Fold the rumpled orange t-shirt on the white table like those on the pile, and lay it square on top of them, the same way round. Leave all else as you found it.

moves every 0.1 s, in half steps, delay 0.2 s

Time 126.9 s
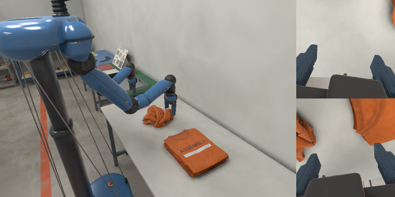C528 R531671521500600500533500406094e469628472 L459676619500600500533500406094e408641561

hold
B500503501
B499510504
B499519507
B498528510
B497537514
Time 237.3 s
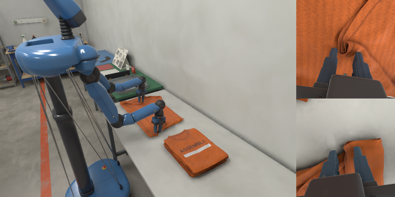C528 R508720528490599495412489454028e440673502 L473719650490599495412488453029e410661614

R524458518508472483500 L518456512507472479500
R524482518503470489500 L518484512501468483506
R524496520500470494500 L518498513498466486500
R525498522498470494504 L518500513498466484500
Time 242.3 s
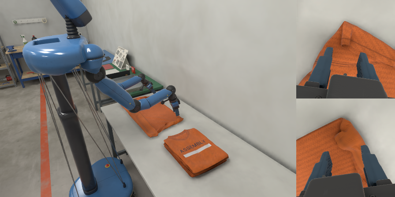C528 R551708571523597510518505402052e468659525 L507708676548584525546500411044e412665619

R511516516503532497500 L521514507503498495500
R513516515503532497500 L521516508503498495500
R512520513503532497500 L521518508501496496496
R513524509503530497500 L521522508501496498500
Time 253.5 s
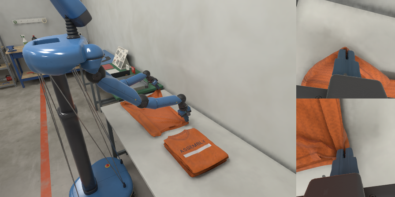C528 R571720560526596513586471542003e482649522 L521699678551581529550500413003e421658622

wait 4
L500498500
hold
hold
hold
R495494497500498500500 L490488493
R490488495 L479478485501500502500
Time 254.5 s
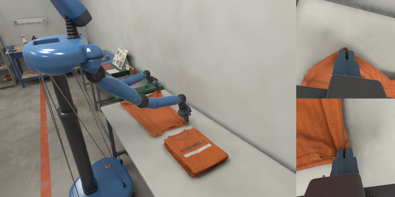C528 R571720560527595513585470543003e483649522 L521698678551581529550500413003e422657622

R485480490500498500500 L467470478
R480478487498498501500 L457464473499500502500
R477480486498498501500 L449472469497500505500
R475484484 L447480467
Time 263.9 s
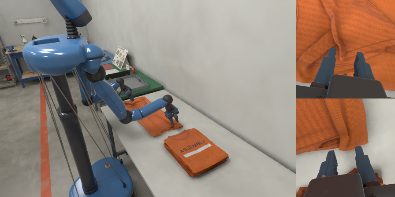C528 R543710544527595514586470542034e454671509 L453704638537591521550500413034e365677590

R501490502507536504500 L508498479499510502500
R501490502507536502503 L510498476498510501503
R501490502505536503500 L511498472499510498500
R499490504507536504500 L512498469499510498500
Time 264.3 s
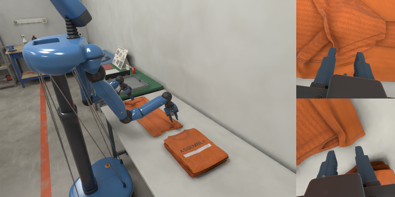C528 R543706544527595512594471517034e454670510 L454701634537591518544500410034e366677590

R497492505507534504500 L512498469500510500500
R497494505507534502500 L513498467500510500500
R500494506507536502500 L515500465500510500500
R500494506507536504500 L516500462500512500503
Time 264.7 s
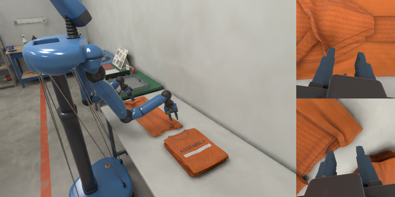C528 R542704545528596510596473489037e455670511 L457701627539591516537500407037e365677591

R500494506507536504503 L518498462500512500500
R498494507505536503500 L519498459500510500500
R498494509505536503504 L521498457498510501500
R498496509507534502500 L522498454498510501500
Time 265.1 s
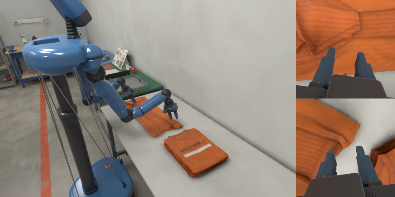C528 R542703547528596507589477461037e455669512 L460701619540591512529500404039e366677592

R500496508507534502500 L524500452499510498500
R501496510507536504500 L525500449499510498500
R499496511507536504500 L529498448500512500503
R499496511507536502500 L531498447500512500500
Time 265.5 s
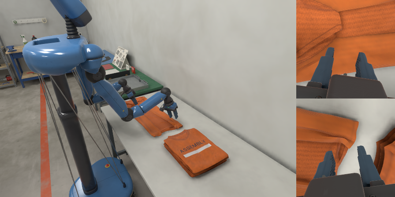C528 R542702548528596504576481438041e456669514 L465701609541591509522500402040e368677593

R499496513507536502503 L530500446498510501504
R500496515507536504500 L533498443498510501500
R500498515507534504504 L535498440500510500500
R502500514507534502500 L538498437500512500500
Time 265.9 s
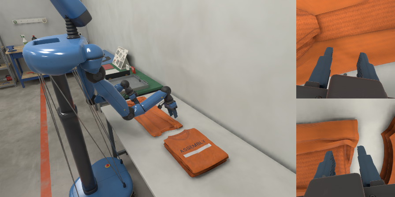C528 R542702551526596502555486418041e458668516 L472700597542591506514500401044e374678593

R502498516507536502500 L540500436498512501500
R502496516507536502500 L541500434498510499500
R501498516507536504500 L543500432499510498503
R501500518507536504503 L545498431500510500500
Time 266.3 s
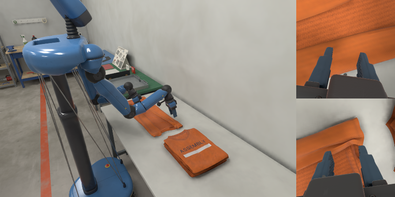C528 R543701554524597500531493405045e460666518 L480700583541591502505500400044e382677592

R504500520507534502500 L547498432500510500500
R504500515505526503500 L540498443498508501500
R503498510504520501500 L528498459498506501500
R500498506 L513498480
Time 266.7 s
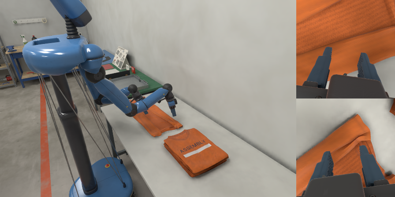C528 R543701558522598499504498400048e463664521 L490700568542591499498500400047e393675588

L503500495499502498500
R498498501500500500500
hold
hold
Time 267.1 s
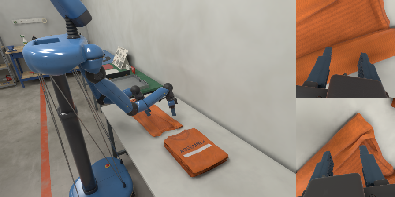C528 R544701560521598499495500400048e464663522 L494700562542591498495500400047e397674586

B499497502
B498492506
B496486511
R501500496 B494481515
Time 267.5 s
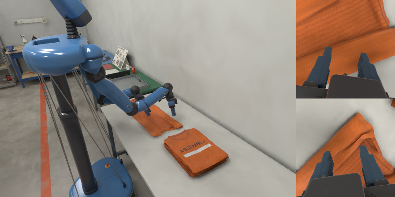C528 R543701560521598499495500400048e464663522 L494700562542591497495499400047e397674585

B492475519
B490470523
B489466527
B488462530
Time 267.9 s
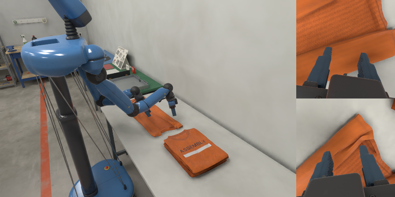C528 R544701559521598500500500400048e466663517 L494700559542591499500499400047e396674578

B487458532
B486455534
B486452537
B486451538
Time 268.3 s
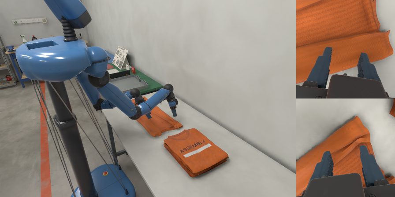C528 R544701557521598502509500400048e470663508 L495700552542591503509499400047e396674562

B485450539
B485449539
B485449539
B485451538
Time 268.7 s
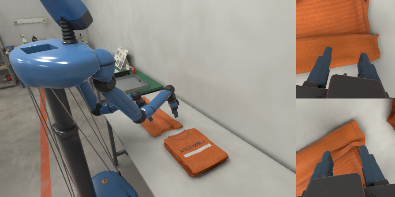C528 R546701553521598505520500402048e478663496 L497700543541591508520500402047e397674542

B485453537
B486454535
B487457533
B488461531
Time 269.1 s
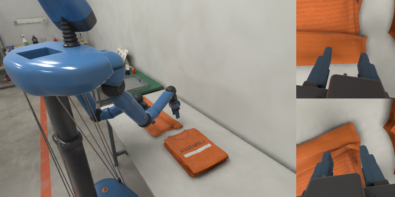C528 R547701550520598507532500405048e486663486 L500700534540591513532500405047e401674521

B489465528
B491469524
B492474520
B493479516
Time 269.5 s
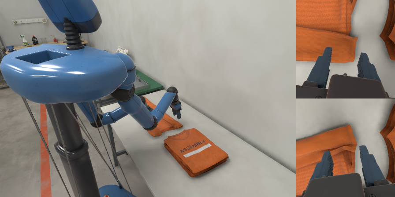C528 R549701548519598509541500409048e494663478 L503700528539591517541500409047e406674505

B495485512
B497490508
hold
hold
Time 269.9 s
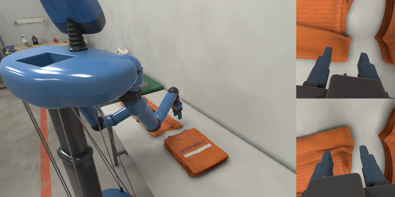C528 R550701547519598510546500411048e499663475 L505700524538591519545500411047e409674497

hold
hold
hold
hold
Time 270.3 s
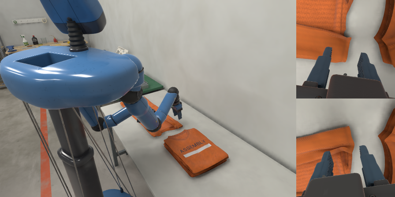C528 R549701547519598510546500411048e499663474 L505700524538591519546499411047e410674496

R506510500501500502500 L501510498501500502500
R512524505502500506500 L503524497502500506500
R515538508503500510500 L504538499505500509500
R517550510504500513500 L504550499505500511500
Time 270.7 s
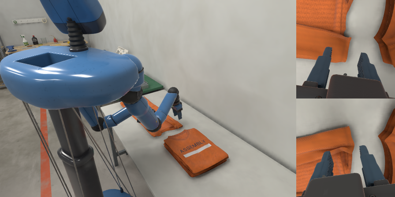C528 R550702547518598510546501411048e500663474 L506701524537591519546500411047e410674496

R517554508504500513500 L505556496505500511500
R511556503503502512500 L503556497505500511500
R502558501502502508500 L499556498502500508500
R500556500502500506500 L498556499
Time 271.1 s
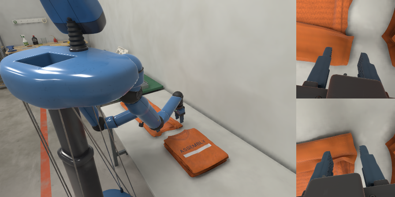C528 R554713549509599512546507411048e504661475 L506712524530593522546507411047e412673495

R498544501 L498546501
R498530501 L498532501
R500516500 L498516501
L499506498
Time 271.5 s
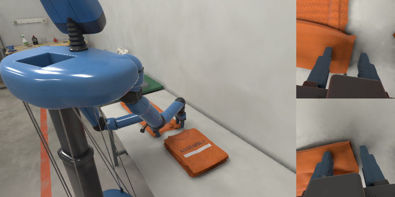C528 R554724549505599513545510411048e506660476 L507724524527594523545509411047e413673495

hold
L499502498501500502500
hold
hold
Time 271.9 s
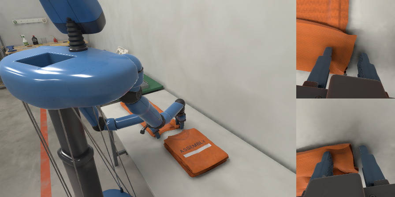C528 R554726549505599514545510411048e506659476 L506725524527593524545509411047e412673495

R500504500499500498480 L500504500500500500482
hold
hold
hold
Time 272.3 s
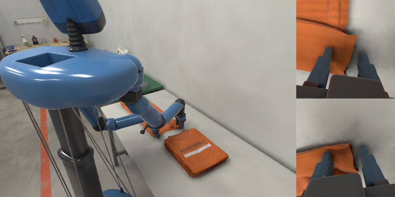C528 R554726549505599514545510411048e506660476 L506725524527593524545510411047e412673495

R501504498498500501500
hold
hold
R499506496498500501490 L499502498498500501490
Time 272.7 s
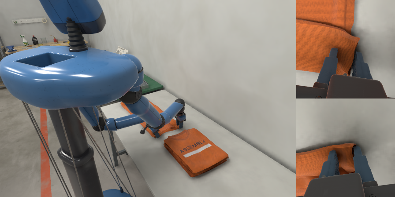C528 R554726550505599514545510411028e506660476 L506726524527593524545510411029e412673495

R499506496498500501490 L500502500498500501490
R501504498498500501490 L500504500500500500491
L500504500500500500491
R499506498499500498490 L500504500498500501491
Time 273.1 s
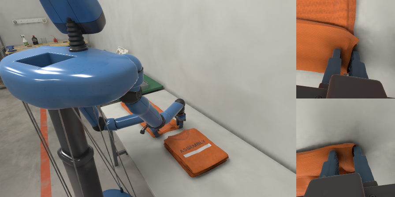C528 R554726550505599514545510411028e506660476 L506725524527593524545510411019e412673495

R499506498499500498491
R499506496498500501494 L499504498500500500494
R501506498498500501494 L499504498500500500494
L500504500498500501494
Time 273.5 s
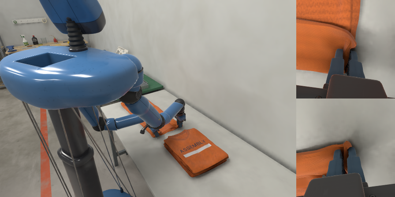C528 R554726550505599514545510411011e506660476 L506725524527593524545510411012e412673495

hold
hold
R499506498498500501490
hold
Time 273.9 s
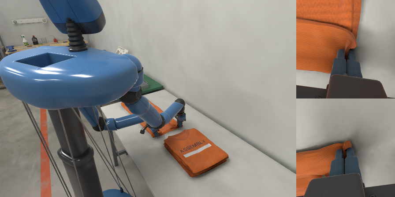C528 R554726549505599514545510411006e506660476 L506725524527593524545510411006e412673495

L500506500500500500490
hold
hold
hold
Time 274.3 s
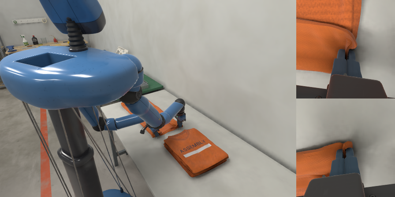C528 R554726549505599514545510411004e506659476 L506725524527593524545510411005e412673495

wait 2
R500490500500500500500 L500490500
R497472503501500498500 L499474502
R494456508501500496500 L494456508498500499500
R491444513501500496500 L491444511
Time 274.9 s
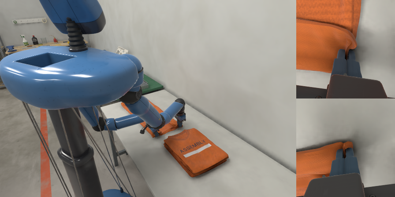C528 R554725549505599514545510411004e506660476 L506724524527593524545510411005e412673495

R488438518501502496500 L487442514498500499500
R487442520501502496500 L488444518
R486444523501500496500 L487446520496500499500
R486448525500500494500 L488448522496500499500
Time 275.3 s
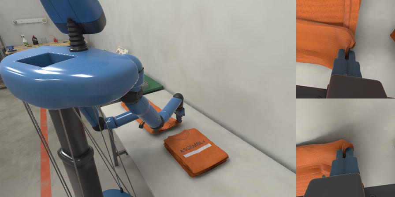C528 R552714552508599515545509411004e504660476 L505713526528593523545508411005e411673496

R483450528500500494500 L485450527495500497500
R482450530501500496500 L483452528495500497500
R479452535503500495500 L480454531497500497500
R479458535503500495500 L480456533497500497500
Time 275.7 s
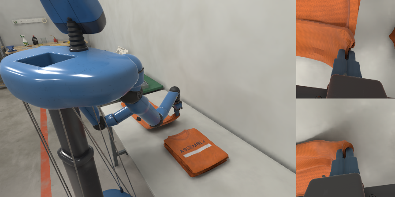C528 R549702558513598515545508411004e502658480 L502702531529594519545504411005e412673498

R484466530501500496500 L483466528497500497500
R488478522 L489478520498500499500
R493488512499500498500 L495488510
hold
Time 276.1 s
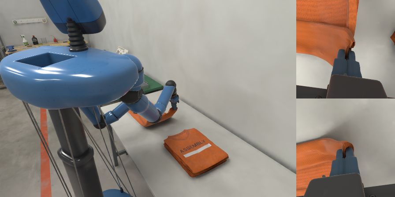C528 R545693565516597516545507411004e501655486 L498692538532593517545501411005e412672501

hold
hold
L500500500
hold
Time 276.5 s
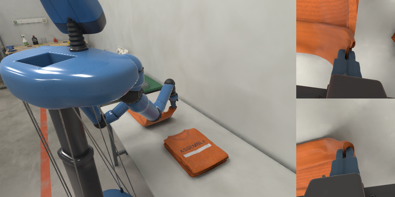C528 R544691567517597516545507411004e501654487 L497691539532593517545501411005e412672502

R498500499
hold
hold
hold
hold
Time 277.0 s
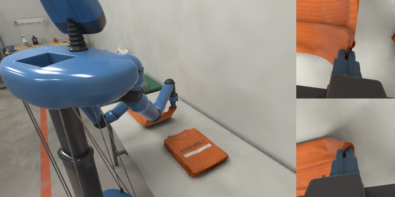C528 R544691566517597516545507411004e501654487 L497691539532593517545501411005e412672502

B502503500
B506510500
B512520500
B518530500
L496502509498500499500 B524539501
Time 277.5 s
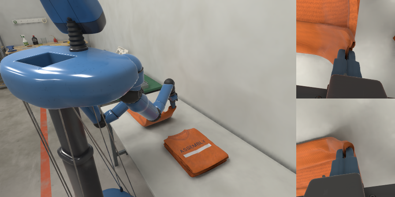C528 R543691569517597517545507411004e500654489 L496691541531593517545501411005e411672504

B528545501
L497500505 B530549500
B531551500
B530550500
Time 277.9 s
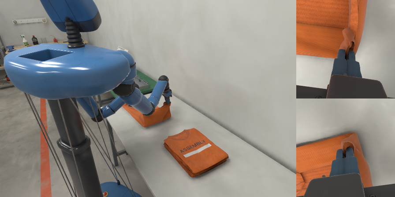C528 R533691589517597516545507411004e492654506 L486691562532593516545500411005e403672521

B528546500
B525540501
B520533501
B515525500
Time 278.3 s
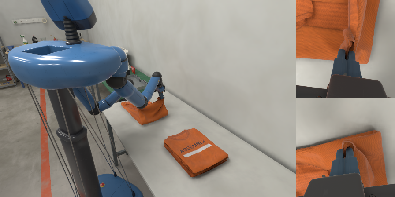C528 R522691612517597516545506411004e480654529 L475691584532593516545500411005e392672544

B509514500
hold
hold
B500500500
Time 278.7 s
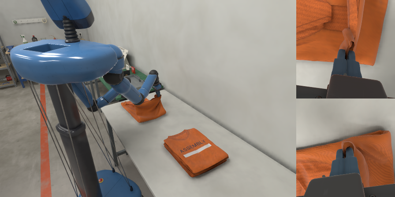C528 R517691622517597516545506411004e474654541 L470691595532593516545499411005e386672556

hold
hold
R493500496496500499500 L493500496498500499500
R490500480493500498500 L488500481495500497500
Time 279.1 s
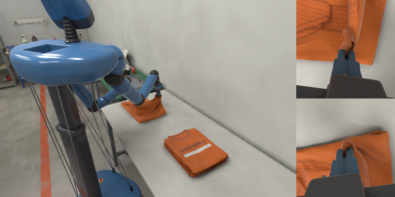C528 R517691620517597516545507411004e475654541 L471691593532593517545500411005e386672556

R488498464491500496500 L484498465493500496500
R485496454488500495500 L482498457493502496500
R485496463488500495500 L483498463493502496500
R487500475491500496500 L487500475493500498500
